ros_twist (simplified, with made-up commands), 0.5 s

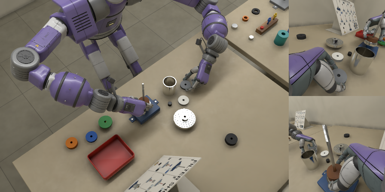R 494 -124 79, -32 56 -77, 87 50 0, 34, tips 14 13 124, 15 81 125, 6 44 74, -10 40 66. L 494 114 14, -32 -56 -76, -87 50 0, 26, tips 16 -18 125, 15 -75 125, 6 -44 67, -10 -41 59. Base. Camera 1044 -469 1142, -45 29 -84, 57 82 -2

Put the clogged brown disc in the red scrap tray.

right_twist: {linear: {x: -0.001, y: 0.001, z: -0.001}, angular: {x: 0.00, y: 0.00, z: 0.00}}
right_gripper: {position: 0.026}
right_thumb: {thumb_x: 0.002, thumb_y: 0.010, thumb_z: 0.000}
right_index: {index_x: 0.000, index_y: -0.011, index_z: 0.000}
right_middle: {middle_x: 0.000, middle_y: 0.000, middle_z: 0.000}
right_ring: {ring_x: 0.000, ring_y: 0.000, ring_z: 0.000}
left_twist: {linear: {x: 0.000, y: 0.000, z: 0.000}, angular: {x: 0.00, y: 0.00, z: 0.00}}
left_gripper: {position: 0.027}
left_thumb: {thumb_x: 0.001, thumb_y: 0.013, thumb_z: 0.003}
left_index: {index_x: -0.001, index_y: -0.014, index_z: 0.002}
left_middle: {middle_x: 0.000, middle_y: 0.000, middle_z: 0.000}
left_ring: {ring_x: 0.000, ring_y: 0.000, ring_z: 0.000}
cmd_vel: {linear: {x: 0.000, y: 0.000}, angular: {z: 0.000}}
